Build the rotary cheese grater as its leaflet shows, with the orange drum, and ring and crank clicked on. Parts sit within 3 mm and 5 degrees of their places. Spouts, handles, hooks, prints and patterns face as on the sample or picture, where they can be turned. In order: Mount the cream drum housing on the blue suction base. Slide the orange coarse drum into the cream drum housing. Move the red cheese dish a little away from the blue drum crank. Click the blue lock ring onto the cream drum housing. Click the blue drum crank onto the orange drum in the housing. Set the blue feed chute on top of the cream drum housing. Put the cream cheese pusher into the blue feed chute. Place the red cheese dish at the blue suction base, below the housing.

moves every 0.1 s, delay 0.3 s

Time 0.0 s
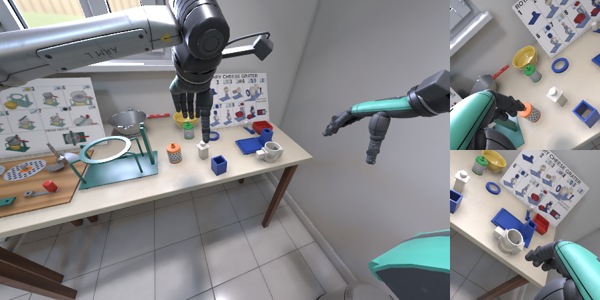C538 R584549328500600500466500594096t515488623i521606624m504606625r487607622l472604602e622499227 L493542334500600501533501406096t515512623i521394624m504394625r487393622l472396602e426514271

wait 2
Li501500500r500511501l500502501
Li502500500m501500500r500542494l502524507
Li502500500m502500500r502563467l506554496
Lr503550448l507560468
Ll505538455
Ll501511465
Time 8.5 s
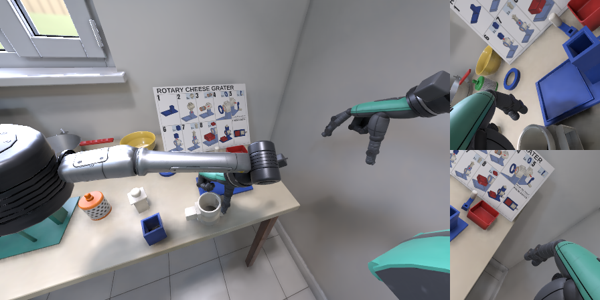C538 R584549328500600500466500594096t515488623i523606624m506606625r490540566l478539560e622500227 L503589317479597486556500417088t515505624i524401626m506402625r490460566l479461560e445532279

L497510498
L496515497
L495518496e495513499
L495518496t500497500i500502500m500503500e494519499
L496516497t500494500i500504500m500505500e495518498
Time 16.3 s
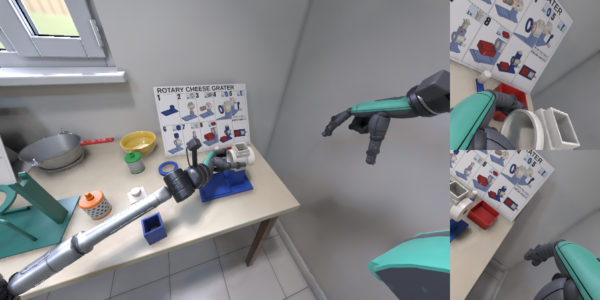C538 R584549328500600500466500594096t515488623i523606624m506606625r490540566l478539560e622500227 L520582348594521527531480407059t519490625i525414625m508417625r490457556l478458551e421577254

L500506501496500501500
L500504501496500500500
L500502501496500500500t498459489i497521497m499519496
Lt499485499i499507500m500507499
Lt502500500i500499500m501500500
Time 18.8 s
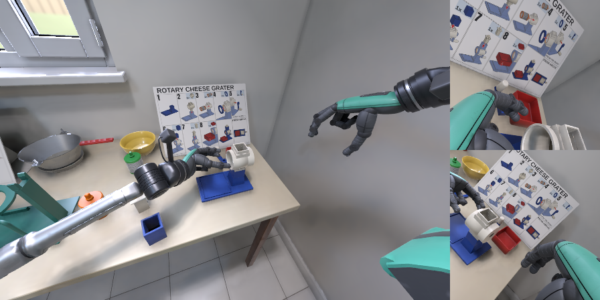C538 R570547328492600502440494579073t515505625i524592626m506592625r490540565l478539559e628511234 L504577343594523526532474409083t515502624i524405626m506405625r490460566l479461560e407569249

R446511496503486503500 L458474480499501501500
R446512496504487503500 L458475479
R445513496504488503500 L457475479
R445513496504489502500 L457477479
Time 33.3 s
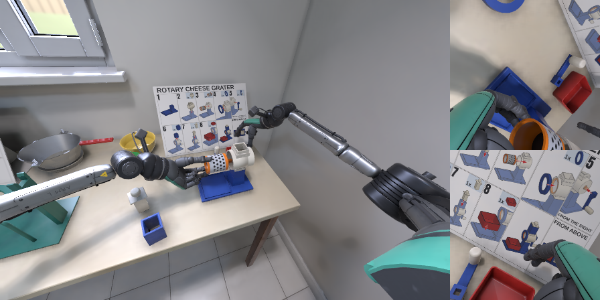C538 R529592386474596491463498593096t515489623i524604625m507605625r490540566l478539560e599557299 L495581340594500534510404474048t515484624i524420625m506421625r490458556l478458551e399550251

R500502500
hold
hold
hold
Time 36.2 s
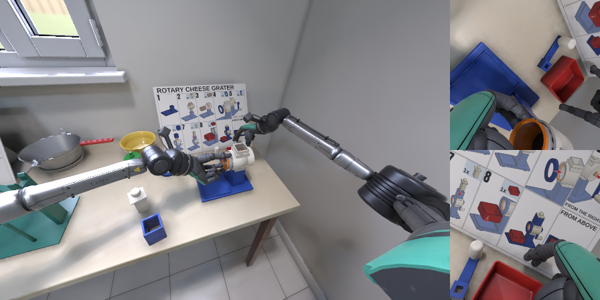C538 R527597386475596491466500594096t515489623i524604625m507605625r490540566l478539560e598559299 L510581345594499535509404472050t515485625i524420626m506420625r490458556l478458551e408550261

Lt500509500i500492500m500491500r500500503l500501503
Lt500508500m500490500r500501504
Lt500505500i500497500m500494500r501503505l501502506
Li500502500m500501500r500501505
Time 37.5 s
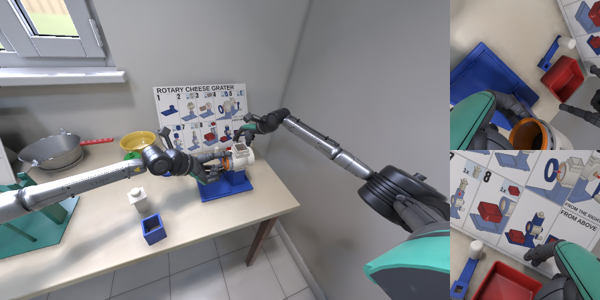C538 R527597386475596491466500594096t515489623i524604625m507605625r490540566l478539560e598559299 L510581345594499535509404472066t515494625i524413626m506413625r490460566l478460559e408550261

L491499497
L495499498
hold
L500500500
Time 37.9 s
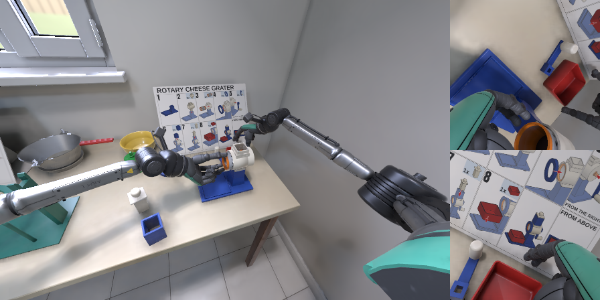C538 R527597386475596491466500594096t515489623i524604625m507605625r490540566l478539560e598559299 L506581344594499535509404472066t515494625i524413626m506413625r490460566l478460559e406550258

Lt500498500i500502500m500503500
Lt500493500i500508500m500508500
Lt500489500i500511500m500512500
Lt500489500i500510500m501505500
Lt500497500m501505500
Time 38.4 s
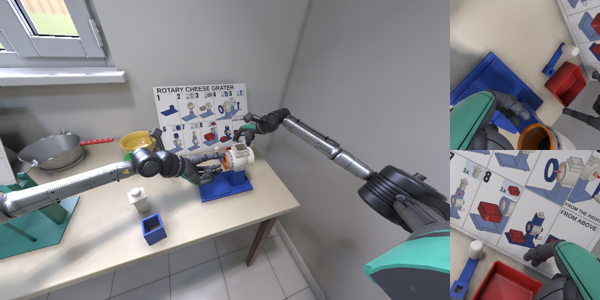C538 R527597386475596491466500594096t515489623i524604625m507605625r490540566l478539560e598559299 L505581343594499535509404472065t515493625i524413626m506414625r490460566l478460559e405550257

Lt500497500m500503500
Lt500498499i499503499m500503499
Lt501489498i499506499m500506498r500500498l501500498
Lt500498500i500501500m500501500r500500501l501500500
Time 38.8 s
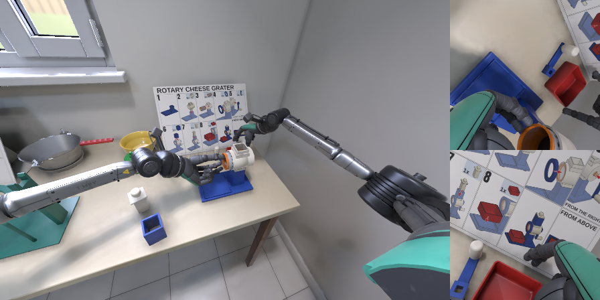C538 R527597386475596491466500594096t515489623i524604625m507605625r490540566l478539560e598559299 L505581343594499535509404472044t515483625i524425626m507423626r490460566l478460559e405550258

L501499500t500501501i500498501m500499501r500500501
L502499501t500504501
L505500502i500498500
L507500502
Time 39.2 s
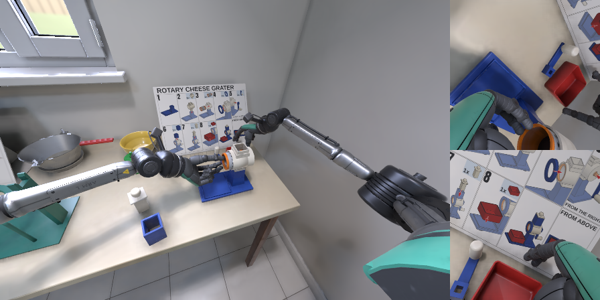C538 R527597386475596491466500594096t515489623i524604625m507605625r490540566l478539560e598559299 L505581343594499535509404472032t515476624i523429625m506429624r490460565l479460558e405550258

L509500502
L509499503
L508500502
L505500502
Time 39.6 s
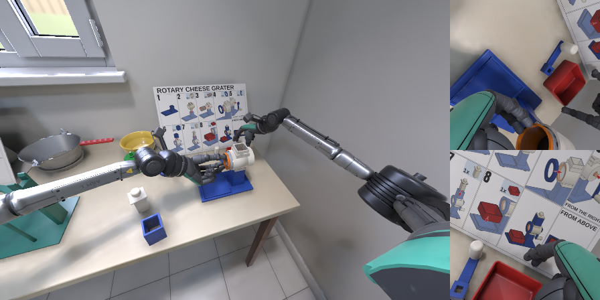C538 R527597386475596491466500594096t515489623i524604625m507605625r490540566l478539560e598559299 L507581344594499535509404472039t515480625i523426626m506426625r490460566l479460559e406550259

L504500501
hold
hold
hold
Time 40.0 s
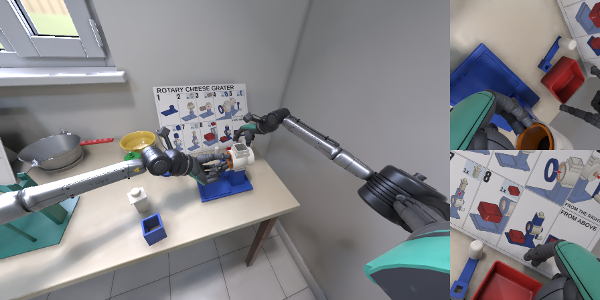C538 R527597386475596491466500594096t515489623i524604625m507605625r490540566l478539560e598559299 L510581345594499535509404472039t515480625i523426625m506426625r490460566l479460559e408550261

L501499500
hold
R500502499501501501500 L499499499
R499505498 L497499498
R498510498502502501500 L494500498502502500500t500501500
R497515498 L490501499503504501500t500503500i500498500m500498500
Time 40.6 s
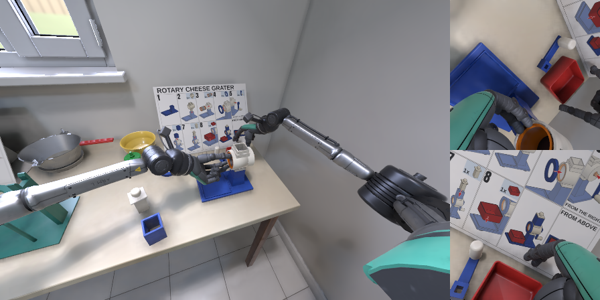C538 R527597386475596491466500594096t515489623i524604625m507605625r490540566l478539560e598559299 L510581345594499535509404472039t515480625i524426625m506426625r490460566l479460559e409550261

R497518498501501501500 L485502499505506502500t500508500i500493500m500492500
R496516498t500504501i500495501m500497500 L482502499507508503500t500513500i500487500m500487500
R497512498501500500500t500507501i500492501m500495500 L478504500509510505500t500516500i500484500m500484500
R498506499t500502501m500495500 L475504503510512506500t500518500i500483500m500483500
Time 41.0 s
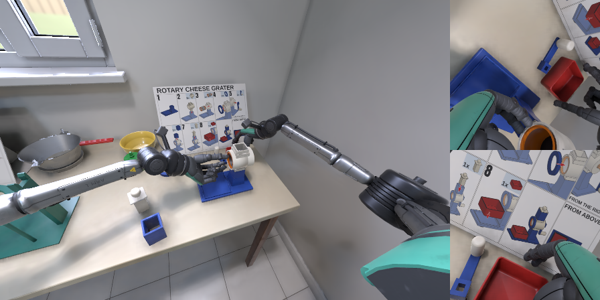C538 R526602385474596493468498595096t515489623i524604625m507605625r490540566l478539560e598560298 L507581344595499531509405469042t515482625i524425625m506425626r490460566l479460559e407551259

Ri500501500m500495500 L472506504511512507500t500516499i500488500m500484499
R499503500t500501501i500501500m500495500 L469507505512512509500i500492500m500490500
Rt500502500i500498500m500499500 L467508506512512510500i500495500m500495500
Rt500509502i500494501m500497500l500500499 L466507507512511511500
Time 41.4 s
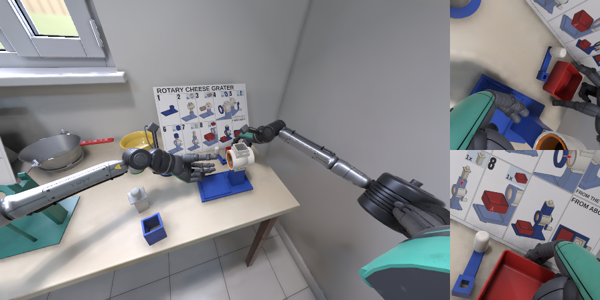C538 R525606385473596494468497595095t515490623i524600625m506600625r490540566l478539560e598562297 L498583345599503517510411456082t515502625i524404626m507405626r490460566l479460559e404554256

Rt500516503i500491501m500494500r500500497l501500497 L466508507511510512500
Rt500518503i499490501m500491500 L468508507511509513500
Ri499490502r500500497l501501497 L470508508511509513500
Rt499516502i499489501m500489500r500500497l501501497 L472508509511509514500
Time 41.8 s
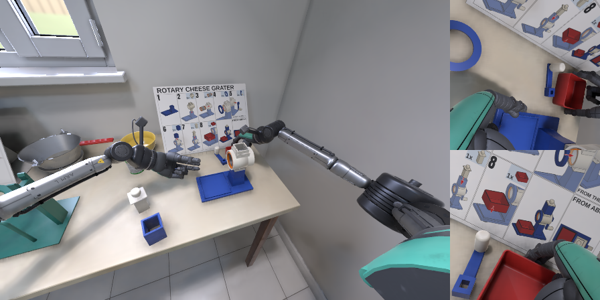C538 R525606385473596494468497595090t515493624i524598625m506598625r490540566l478539559e598562297 L484587346599517502515422439096t515508624i524398626m507397626r490460566l479460559e403556253

L474508510510508514500
Rr500500497l500500498 L477507510510508515500
L479507509509508515500
Rr499500497l500500498 L481506509509507516500
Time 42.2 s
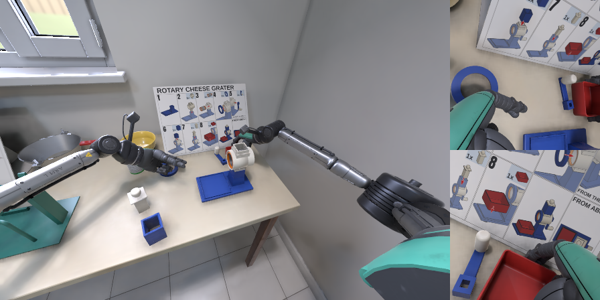C538 R525606385473596494468497595087t515496625i524598625m506597625r491540561l479540555e598562297 L471591350593536494520436426095t515509624i524399626m507397626r490460566l479460559e402555253

L484506509509507516500
L486505509509507516500
Rr500501499l500501499 L489506509508507516500
L491505509507507517500
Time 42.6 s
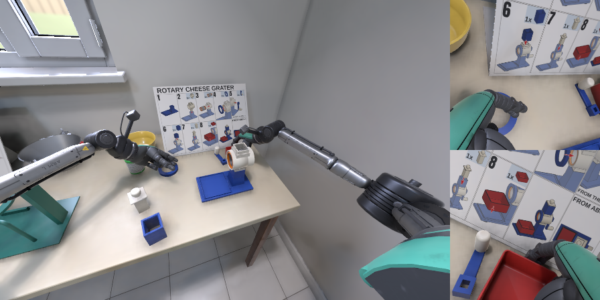C538 R525606385473596494468497595087t515496625i524597625m507597625r490540558l479540553e598562297 L462595353582557491524452416095t515509624i524399626m507397626r490460566l479460559e403552255

L493504508507507517500
Rr500501499l500501499 L494504507507507517500
L496503506507507517500
L497502506506507517500
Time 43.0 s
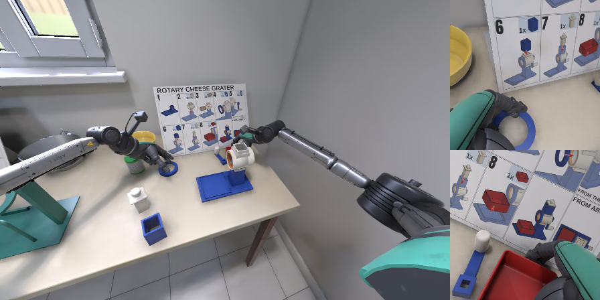C538 R525606385473596494468497595087t515496625i524597625m507597625r490541557l478541552e598562297 L456598357565575490524467409095t515509624i524399626m507397626r490460566l479460559e405549257

Rr500502499 L498503506506507517500
L499503505506507517500e505488507
L501502504505507517500
L501501503505507517500
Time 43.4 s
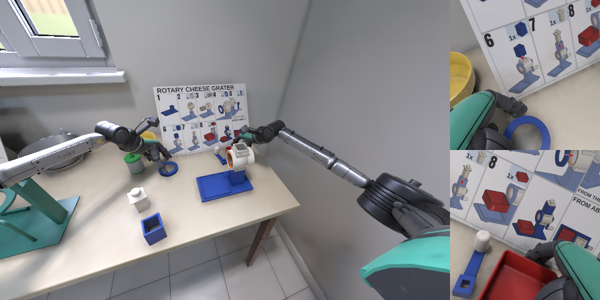C538 R525606385473596494468497595087t515496625i524597625m507597625r490542556l478542551e598562297 L454600360543590492520482404095t515509624i524399626m507397626r490460566l479460559e406546260

L502501502504506516500
L501500502504506515500
L502500502503505512500
L502501500502504509500
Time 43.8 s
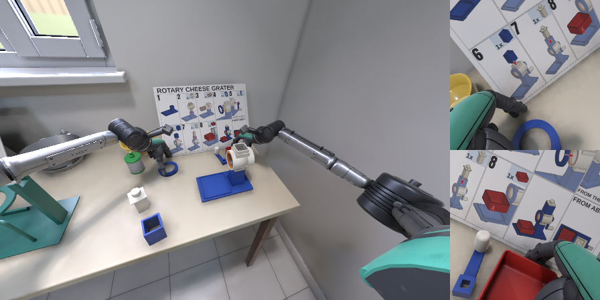C538 R525606385473596494468497595087t515496625i524597625m507597625r490543556l478542551e598562297 L453602362519598496513494401095t515509624i524399626m507397626r490460566l479460559e409541263

L501500500501503507500
L500499500501502504500
hold
hold
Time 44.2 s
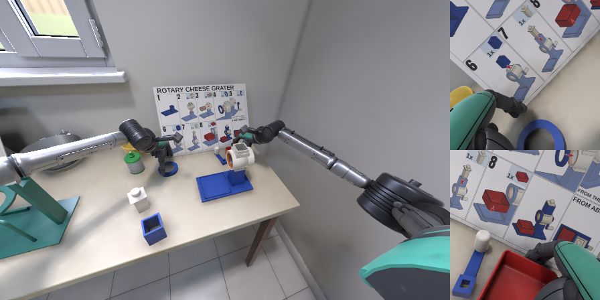C538 R525606385473596494468497595087t515496625i524597625m507597625r490543556l478542551e598562297 L453602362503600499507499400095t515509624i524399626m507397626r490460566l479460559e411539265

hold
R501499500
R501496500
R504493501
R507491502
R510491502
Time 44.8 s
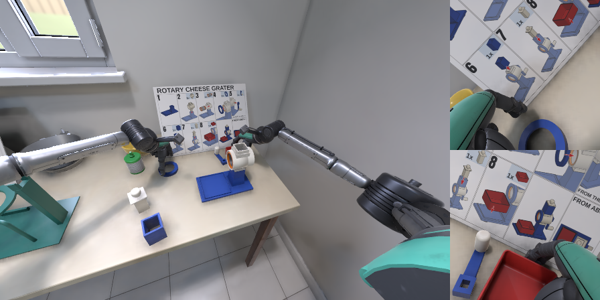C538 R525606385473596494468497595087t515496625i524597625m507597625r490543556l478542551e598562297 L453602362501600500506500400095t515509624i524399626m507397626r490460566l479460559e411538265

R512491503
R514493503 L500500500500500501500
R513495503499499500500
R510498502t500514502i500489502
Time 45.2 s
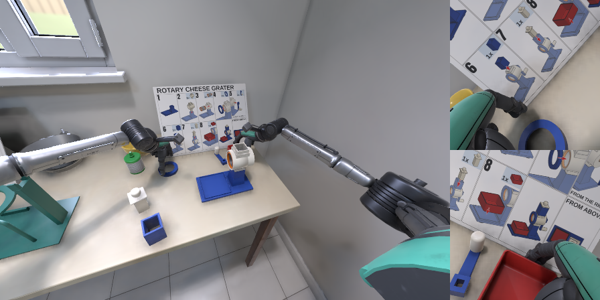C538 R528604385473596494468497595087t515496625i524597625m507597625r490543556l478542551e599561297 L453602362501600500506500400095t515509624i524399626m507397626r490460566l479460559e411538265

R507500502
hold
hold
hold
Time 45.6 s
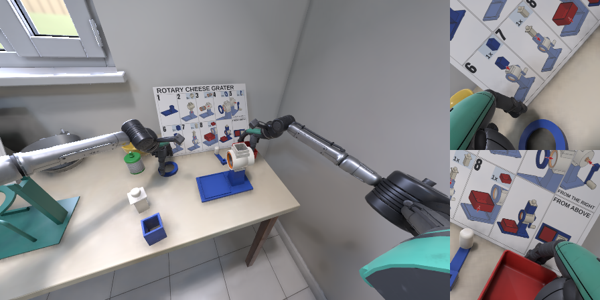C538 R533602387473596493467498594087t514496625i524597625m507597625r490543556l478542551e601560296 L453602362500600500506500400095t515509624i524399626m507397626r490460566l479460559e411538265

R501500500
R501502500500501500500t501515502m499491500
R501505500
R501506500
R501507500500501499500
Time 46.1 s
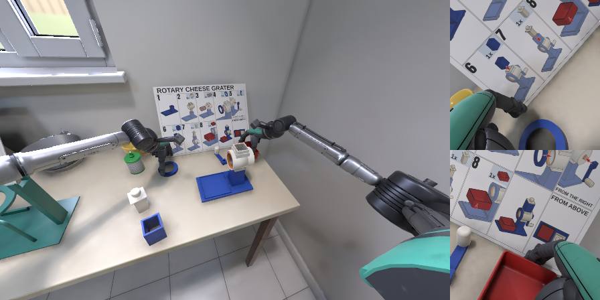C538 R534602387473596493467498594087t514495625i524596626m507597625r490543556l478542551e601560296 L453602362500600500506500400095t515509624i524399626m507397626r490460566l479460559e411538265

R501506500
R500504499
R500502500
hold
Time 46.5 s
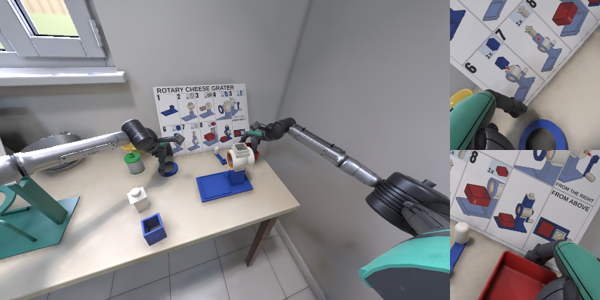C538 R534605387474596494469498595087t515495625i524596626m506596625r490543556l478542551e601560296 L453602362500600500506500400095t515509624i524399626m507397626r490460566l479460559e411538265

hold
hold
Rt501507502i499495501m500495501
Rt500499500i500499500m500499500
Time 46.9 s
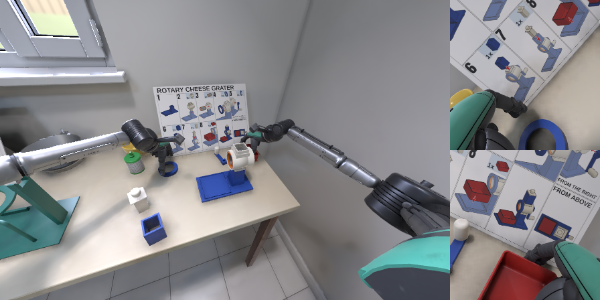C538 R534606387474596494469498595087t515495625i524596626m506596625r490543556l478542551e601561296 L453602362500600500506500400095t515509624i524399626m507397626r490460566l479460559e411538265

Ri500501500m500501500
Rt499500500i500502500m500502500
Rt500499500i500502500m500502500
Ri500502500m500503500
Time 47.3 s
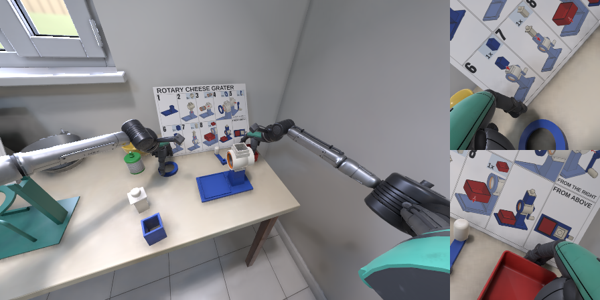C538 R534606387474596494469498595090t515492624i524597625m506597626r490543556l478542551e601561296 L453602362500600500506500400095t515509624i524399626m507397626r490460566l479460559e411538265

Rt501496499i500505500m500506500r500498504l500499503
hold
Rr500498507l501498506
R500500499t500501500i500501500r500500504l500499504
R500499499r500500504l500500503
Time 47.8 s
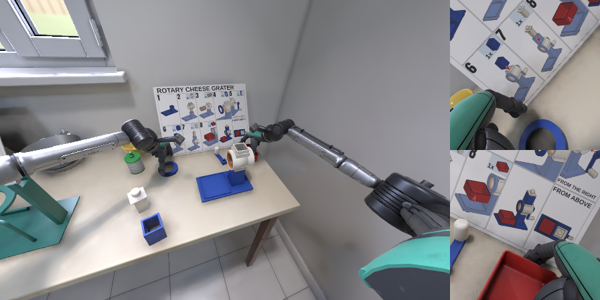C538 R534606387474596494469498595096t515490624i524602625m506602626r490543556l478541551e601561296 L453602362500600500506500400095t515509624i524399626m507397626r490460566l479460559e411538265

R501496500l500500502
R502492501500499500500r500500502
R503488501500497500500
R503483501499495500500t500509501i500495501m500495500r500499502l501500502
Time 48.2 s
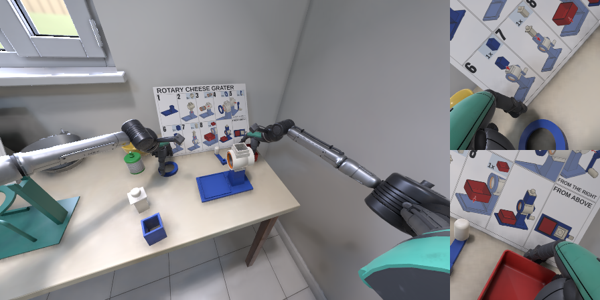C538 R534606387474596494469498595096t515489623i524605625m506605626r490541563l478540557e601561296 L453602362500600500506500400095t515509624i524399626m507397626r490460566l479460559e411538265

R502477501499492499500t500515501i500489501m500490500
R501471501499489499500t500515501i500488500m500489500
R500468501499486498500t500512500i500490500m500489500
R497467501499484498500t500512500i500490500m500488500e490487513
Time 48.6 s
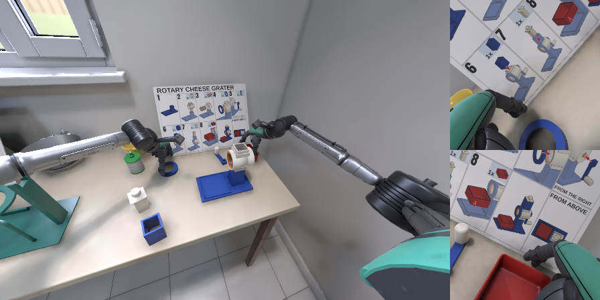C538 R536602387475596492465499594096t515492624i524603625m506604626r490541565l478539559e601559296 L453602362500600500506500400095t515509624i524399626m507397626r490460566l479460559e411538265

R494466500499482499500t500512500i500489500m500488500
R493466499499481499500t500505500i500490500m500488500
R490466498500480499500t500503500i500495500m500495500
R488469497500480499500t500502500i500495500m500494500
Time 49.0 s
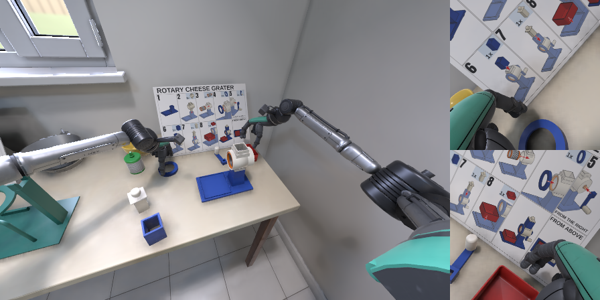C538 R535589388479597487448501585064t515510625i524588626m506588626r490540566l479539560e598555301 L453602362500600500506500400095t515509624i524399626m507397626r490460566l479460559e411538265

R487472497500481500500t500503500
R485476496501481500500i500497499m500497499r500500499l500500499
R484481495501481500500m500499500r499500500
R484486494502481500500
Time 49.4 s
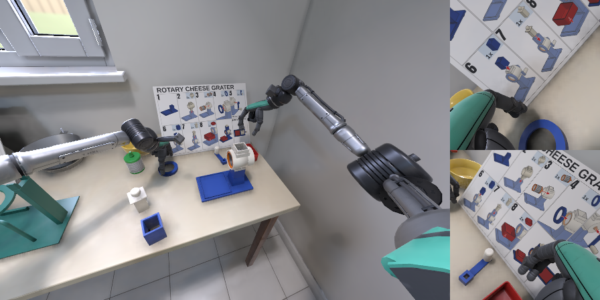C538 R532575387485597481426502567047t515516625i524578626m506578626r490540566l479539560e590549307 L453601362500600500506500400095t515509624i524399626m507397626r490460566l479460559e411538265

R484491493502481501500
R484496493502481501500
R484502493502481501500
R484507492503481501500
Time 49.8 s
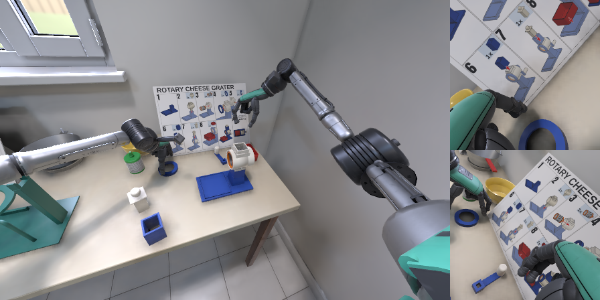C538 R526566385490597479410501544042t515518625i524575625m506575626r490540566l479540559e580544312 L453602362500600500506500400095t515509624i524399626m507397626r490460566l479460559e411538265

R485513491504481501500
R486517492504481501500
R487522492504481501500
R488525492505481501500
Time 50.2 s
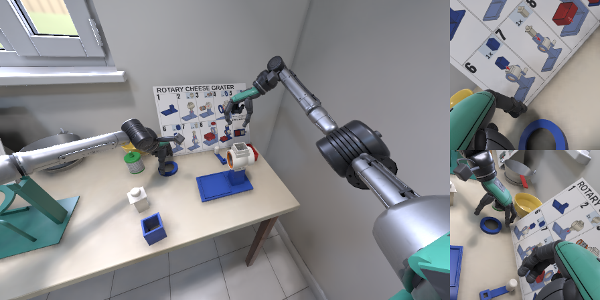C538 R519567382495598481402498517042t515518625i524575625m506575626r490540566l479540559e572542315 L453602362500600500506500400095t515509624i524399626m507397626r490460566l479460559e411538265

R490529492505481501500
R491530493505482501500
R492530494506482501500
R494529495506483501500
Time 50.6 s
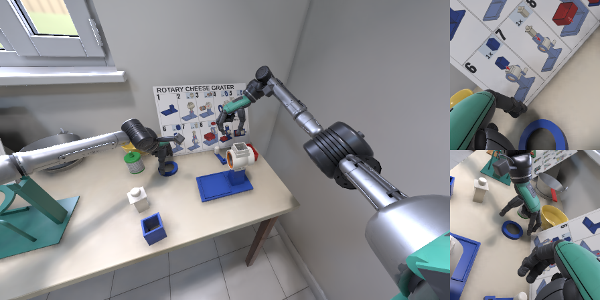C538 R514576379498599486401496489042t515518625i524575625m506575626r490540566l479540559e566544315 L453602362500600500506500400095t515509624i524399626m507397626r490460566l479460559e411538265

R496527496506485501500
R497522497505487500500
R498517498504490500500
R499511498503493500500
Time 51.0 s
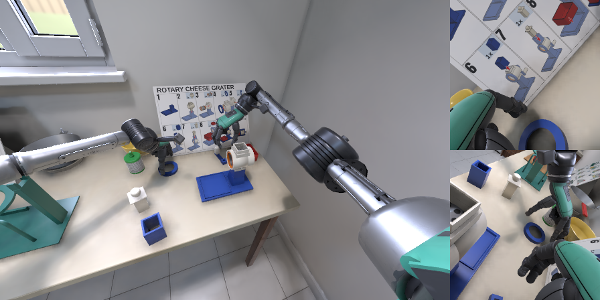C538 R510589376499600494407497463042t515518625i524575625m506575626r490540566l479540559e561548315 L453602362500600500506500400095t515509624i524399626m507397626r490460566l479460559e411538265

R500507499502496500500
R500503500501498500500
R500501500
hold
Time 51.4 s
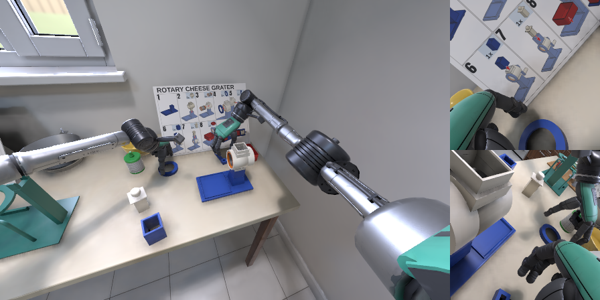C538 R509596376499600500414499449042t515518625i524575625m506575626r490540566l479540559e558550314 L453602362500600500506500400095t515509624i524399626m507397626r490460566l479460559e411538265

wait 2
R500501499
R499504499
R498509498499500499500
R498514498
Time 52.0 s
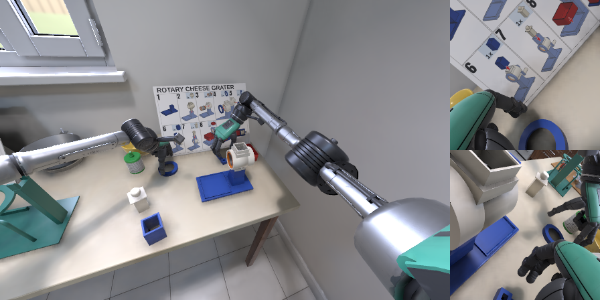C538 R509598376499600501415499448042t515518625i524575625m506575626r490540566l479540559e557550314 L453602362500600500506500400095t515509624i524399626m507397626r490460566l479460559e411538265

R499518499
R499520499t500503500i500498501m500496500
R500518499t500505500i500496501m500494500
R500515499m500494500
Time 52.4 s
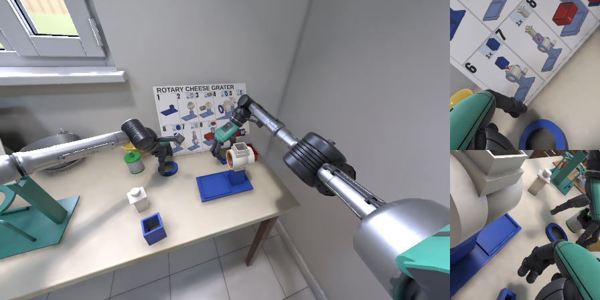C538 R509601375500600500415500448042t515518625i524575625m506575626r490540566l479540559e556551314 L453602362500600500506500400095t515509624i524399626m507397626r490460566l479460559e411538265

R500509500t500505500i500494500m500494500
R500505500t500505500i500493500m500494500
Ri500493500m500494500
Rt499505500i500493500m500494500
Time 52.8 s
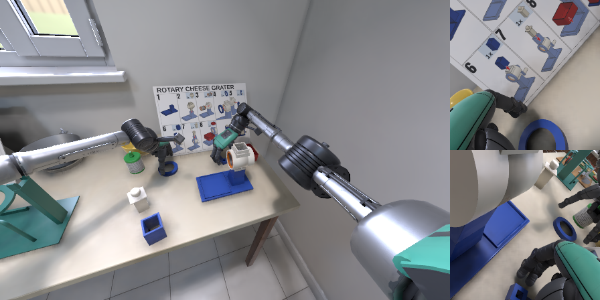C538 R509609375500600500415500448033t515522625i524572626m506569626r490540566l479540559e553552314 L453602362500600500506500400095t515509624i524399626m507397626r490460566l479460559e411538265

Rt499506500i500493500m500494500
Rt500506499i500493499m500494499
Rt500502499i500493499m500499499
Rt500508498i499496499m500496498
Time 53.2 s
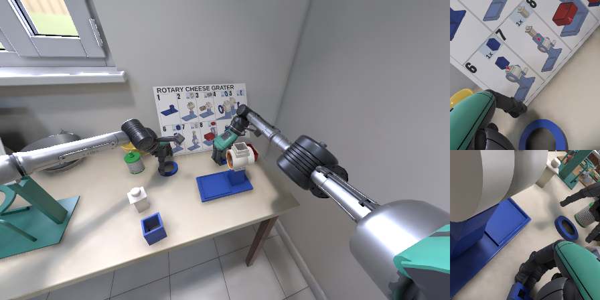C538 R509610375500600500415500448023t515526625i524564626m506562626r490540566l479540559e552552314 L453601362500600500506500400095t515509624i524399626m507397626r490460566l479460559e411538265

Rt501517496i498494498m500493497r500501498l500500498
Rt502525492i498491496m499489495r501500497 L500502500
Rt502526492i498490496l501500497 L500505500500499500500
Ri498489496r500500497 L500510501
